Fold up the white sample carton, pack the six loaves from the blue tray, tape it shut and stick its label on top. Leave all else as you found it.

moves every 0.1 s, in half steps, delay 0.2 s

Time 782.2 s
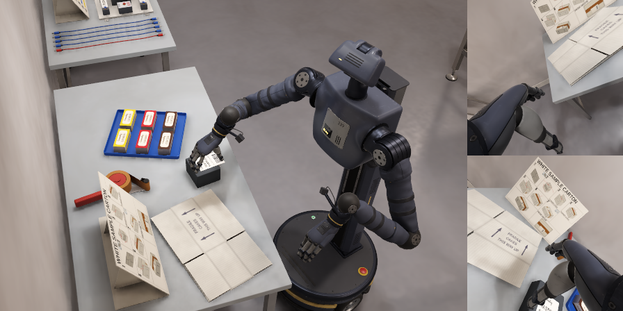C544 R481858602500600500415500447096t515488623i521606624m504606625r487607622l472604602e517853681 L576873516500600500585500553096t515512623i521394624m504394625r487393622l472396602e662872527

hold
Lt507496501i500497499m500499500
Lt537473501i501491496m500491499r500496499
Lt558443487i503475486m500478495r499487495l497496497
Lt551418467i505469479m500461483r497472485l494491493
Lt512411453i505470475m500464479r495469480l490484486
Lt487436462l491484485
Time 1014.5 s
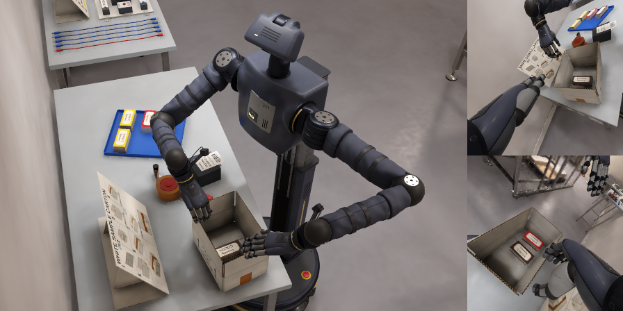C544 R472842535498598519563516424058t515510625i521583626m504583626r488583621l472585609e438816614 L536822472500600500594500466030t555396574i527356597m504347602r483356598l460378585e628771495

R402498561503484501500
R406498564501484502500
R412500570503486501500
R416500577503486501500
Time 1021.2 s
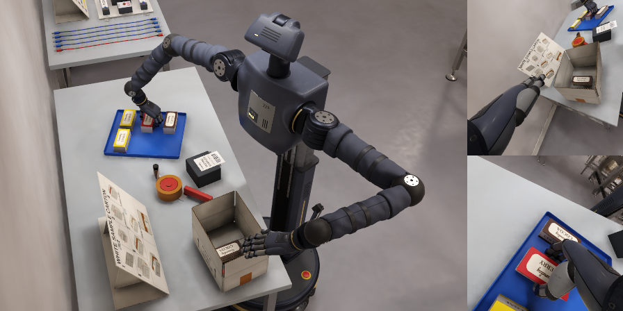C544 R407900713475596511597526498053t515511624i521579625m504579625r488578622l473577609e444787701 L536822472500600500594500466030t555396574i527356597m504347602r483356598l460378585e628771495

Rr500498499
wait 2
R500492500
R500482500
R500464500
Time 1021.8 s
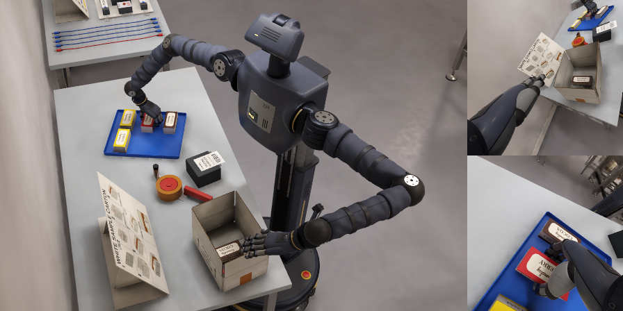C544 R407899713475596511597526498051t516513625i521579625m504579625r488578621l472574609e444787701 L536822472500600500594500466030t555396574i527356597m504347602r483356598l460378585e628771495

R500446500500502500500
R500426500
R499414498
R499406490500502500500
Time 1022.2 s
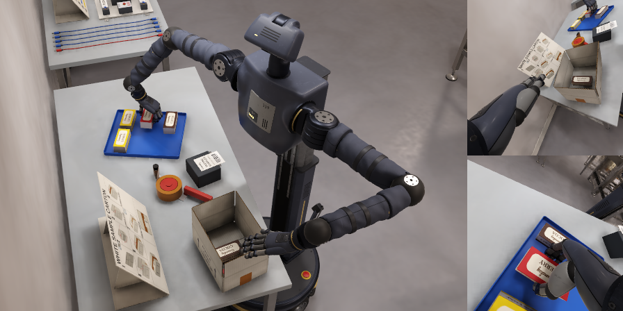C544 R407891713475596511597526497051t516513625i521579625m504579626r488578621l472574609e445780703 L536822472500600500594500466030t555396574i527356597m504347602r483356598l460378585e628771495

R495402480500504500500
R491400467500508500500e521436512
R489402455499510498500
R488410441499512498500t499515498i499492499r500499500
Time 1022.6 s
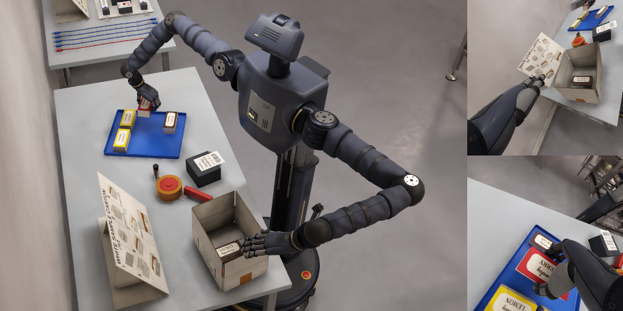C544 R406870710475596512596526495051t516513625i521579625m504579626r488578621l472574609e447764706 L536822472500600500594500466030t555396574i527356597m504347602r483356598l460378585e628771495

R486420429500512500500
R486436414500512500500
R486448403500512500500
R488458396500514500500
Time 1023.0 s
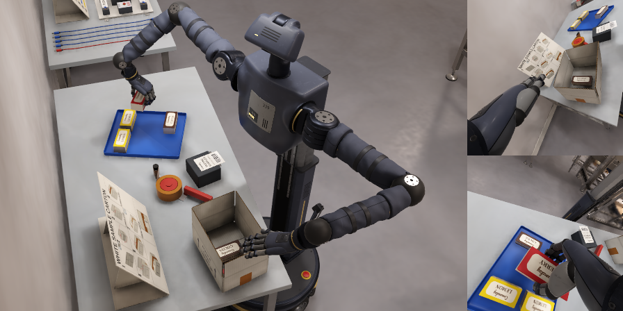C544 R404852697476596514596526487051t515513624i521579625m504579626r488578621l472574609e451755708 L536822472500600500594500466030t555396574i527356597m504347602r483356598l460378585e628771495

R489462394500514500500
R495472392500512500500
R501480390498512501500
R506488388498514501500
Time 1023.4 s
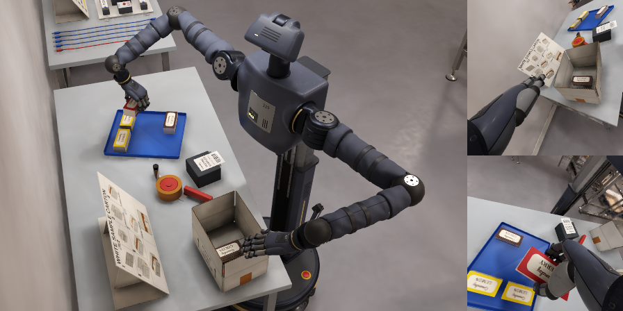C544 R401843675478596517594526478051t515513624i521579625m504579626r488578621l472574609e449759707 L536822472500600500594500466030t555396574i527356597m504347602r483356598l460378585e628771495

R510494387500514500500
R512498386500512500500
R514498385500512500500
R519498388498514501500
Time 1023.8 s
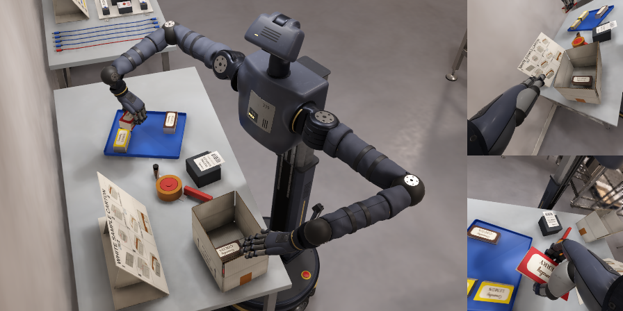C544 R403841651479596519591526469051t515513624i521579625m504579626r488578621l472574609e443774702 L536822472500600500594500466030t555396574i527356597m504347602r483356598l460378585e628771495

R525496388498514501500
R535498391500512500500
R540500393500512500500e474544437
R542500395498514501500
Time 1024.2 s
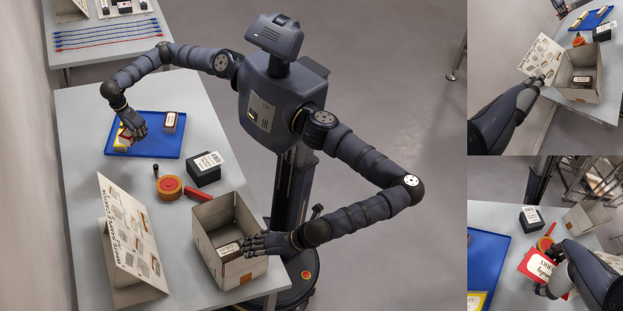C544 R407840627481596521588526460051t515513624i521579625m504579626r488578621l472574609e436790691 L536822472500600500594500466030t555396574i527356597m504347602r483356598l460378585e628771495

R544498394498514501500
R549500397500514500500
R552500400500514500500
R561502405497514499500
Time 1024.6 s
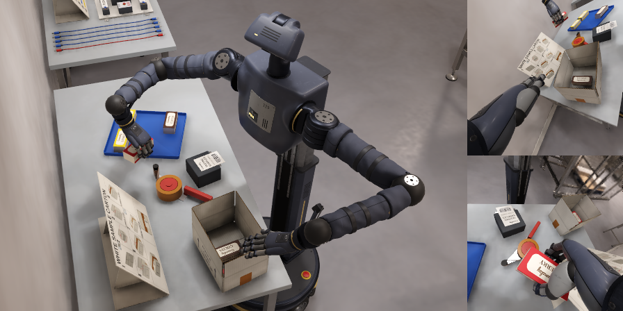C544 R416841605483596522584526452051t515513624i521579625m504579626r488578621l472574609e431799676 L536822472500600500594500466030t555396574i527356597m504347602r483356598l460378585e628771495

R568502409497514499500
R572502412500514500500
R574500414500514500500
R577502417498514501500
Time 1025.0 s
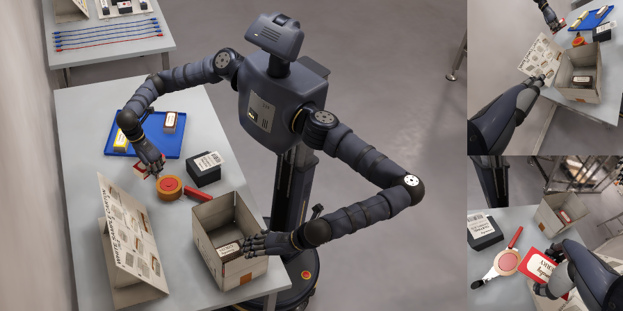C544 R428841587486596524579526444051t515513624i521579625m504579626r488578621l472574609e428806660 L536822472500600500594500466030t555396574i527356597m504347602r483356598l460378585e628771495

R581502422498514501500
R586504429498516501500
R592504435498516501500
R596504440500518500500
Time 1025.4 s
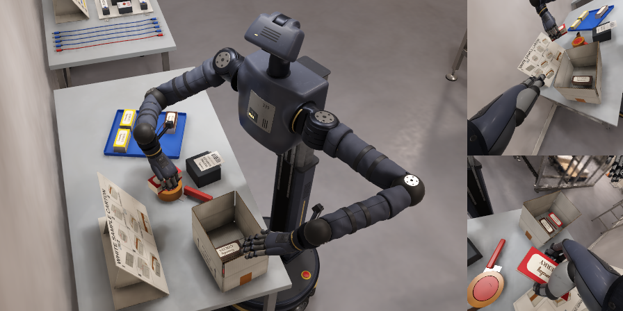C544 R444842569488596525572526436051t515513624i521579625m504579626r488578621l472574609e430812644 L536822472500600500594500466030t555396574i527356597m504347602r483356598l460378585e628771495

R599502443499518498500
R601502449497520499500
R602502457498520501500
R600502466500522500500t499515498i500492499l499500500
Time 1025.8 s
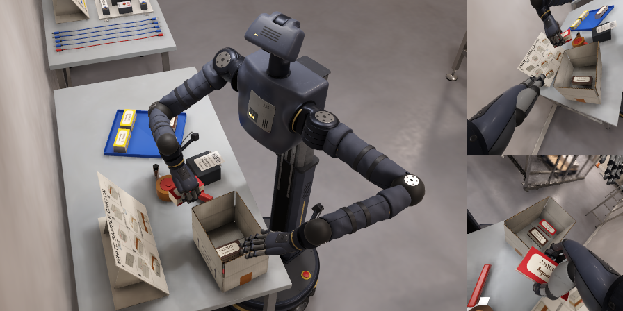C544 R467843554492596527562526426051t515513624i521579625m504579626r487578621l472574609e434817630 L536822472500600500594500466030t555396574i527356597m504347602r483356598l460378585e628771495

R595500474500524500500
R573500484500520500500
R547500490498514501500
R523500494497508499500
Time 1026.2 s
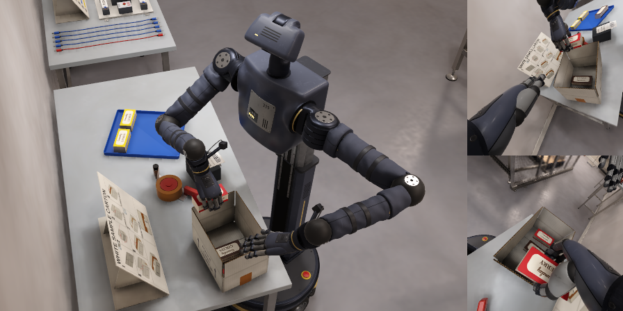C544 R486843547495596528551526418051t514513624i521579625m504579626r487578621l472575609e442822618 L536822472500600500594500466030t555396574i527356597m504347602r483356598l460378585e628771495

hold
hold
hold
hold
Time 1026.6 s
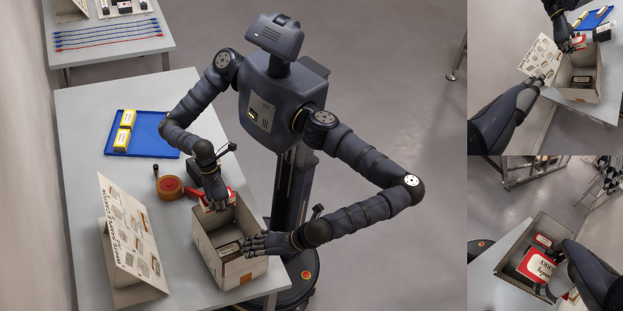C544 R492843546498596527545525414051t514513624i521579625m504579626r487578621l472575609e445824615 L536822472500600500594500466030t555396574i527356597m504347602r483356598l460378585e628771495

R500516500
R500536500
R500560500
R499578498
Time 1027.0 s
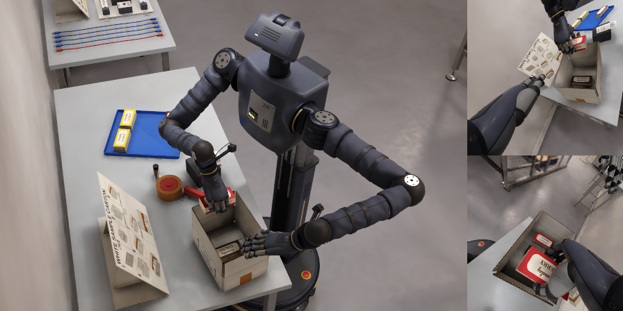C544 R492846546498596527545525415051t514513624i521579625m504579626r487578621l472575609e445824615 L536822472500600500594500466030t555396574i527356597m504347602r483356598l460378585e628771495

R500588500
R500588500
R500588500
R501590502500500500500
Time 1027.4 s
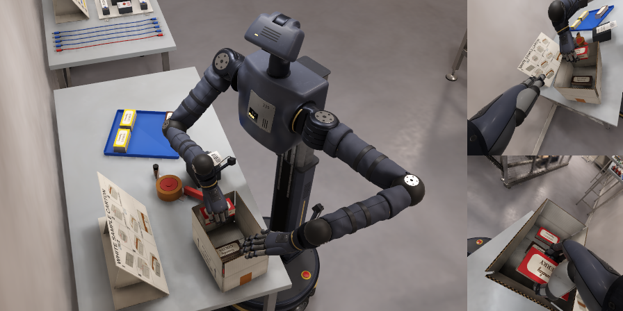C544 R492862546498596528545526415051t514513624i521579625m504579626r487578621l472575609e448829621 L536822472500600500594500466030t555396574i527356597m504347602r483356598l460378585e628771495

R501590502
R500588500
R500578500
R500566500
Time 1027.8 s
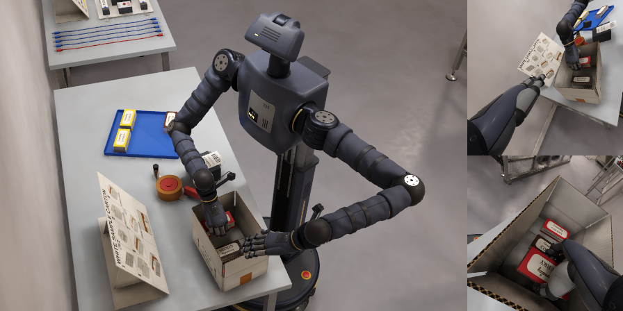C544 R492882546498596528545526415051t514513624i521579625m504579626r487578621l472575609e452834625 L536822472500600500594500466030t555396574i527356597m504347602r483356598l460378585e628771495

R501552502l501499500
R500538500
R500528500
R500520500
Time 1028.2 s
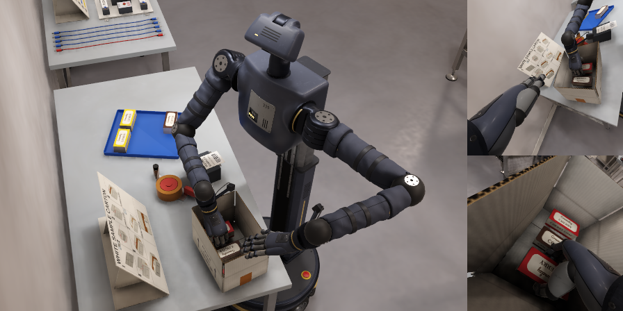C544 R492894546498596528545526415051t514513624i521579625m504579626r487578621l472575609e456837627 L536822472500600500594500466030t555396574i527356597m504347602r483356598l460378585e628771495

hold
R501506502
hold
hold
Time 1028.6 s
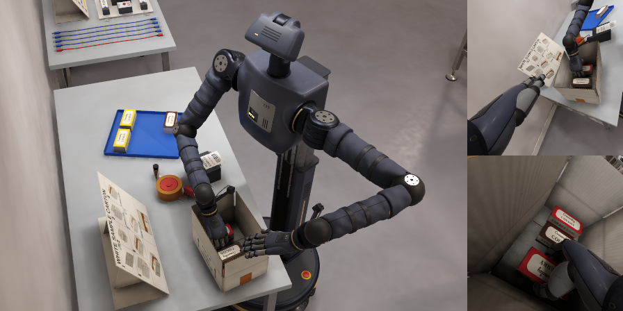C544 R492898545498596527545525414051t514513624i521579625m504578626r487578621l472574609e457838627 L536821472500600500594500466030t555396574i527356597m504347602r483356598l460378585e628771495

hold
R499500498500500500500
hold
R500500500
hold
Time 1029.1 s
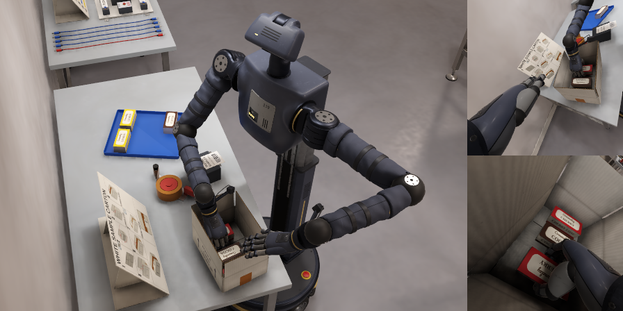C544 R492898545498597526546524414051t514513624i521579625m504578626r488578621l472574609e457838628 L536822472500600500594500466030t555396574i527356597m504347602r483356598l460378585e628771495

R500500500500500500500
Rt501515498
hold
R500500500
Rt500514499i500493500
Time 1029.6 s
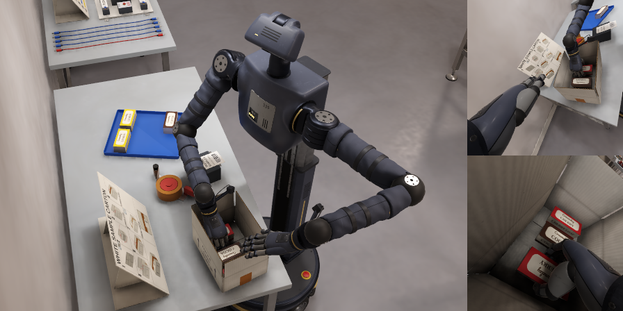C544 R492898545498597525546523414051t514513624i521579625m504578626r488578621l472574609e457838628 L536822472500600500594500466030t555396574i527356597m504347602r483356598l460378585e628771495

Rt500507500i500497500m500497500r500499500
Rt500499500i500500499m500501500r500501500l500501500
Rt500499500i500502500m500502500r500502500l500502500
Rt500498500i500503500m500503500r500504500l500504500
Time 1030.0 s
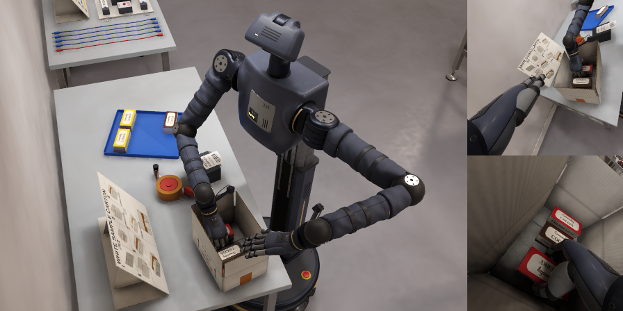C544 R492898545498597525546523414051t515512624i521579626m504578626r488578621l472574609e457838628 L536822472500600500594500466030t555396574i527356597m504347602r483356598l460378585e628771495

Rt500498500m500504500
Ri500502500
hold
Rm500504500
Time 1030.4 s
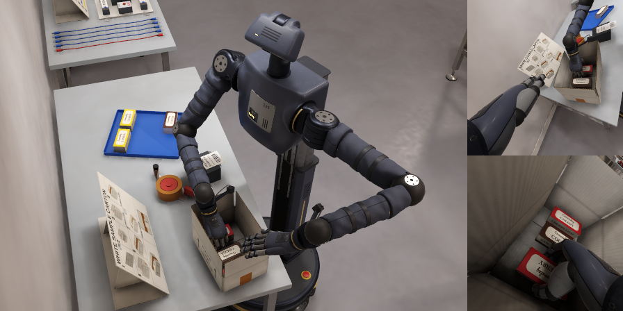C544 R492898545498597525546523414056t515509624i521582625m504580626r487581621l472578609e457838628 L536822472500600500594500466030t555396574i527356597m504347602r483356598l460378585e628771495

Rm500504499
hold
R500498500m500504499
R503492501504500501500m500505500
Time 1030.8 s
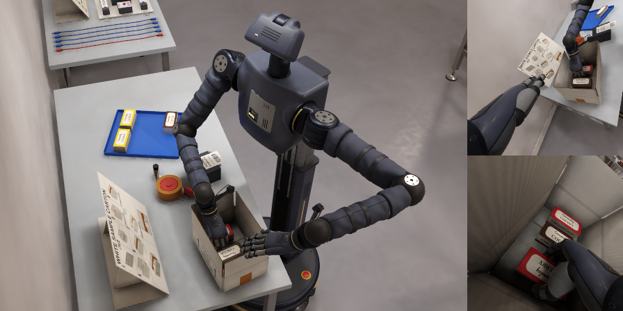C544 R492898545498597525546523414058t515509624i521582625m504580626r487582621l472578609e457838628 L536822472500600500594500466030t555396574i527356597m504347602r483356598l460378585e628771495

R503478501506500500500
R503460501
R500440500t500501500m500502500r500501500l500502500
R498426501m500499500l500507500
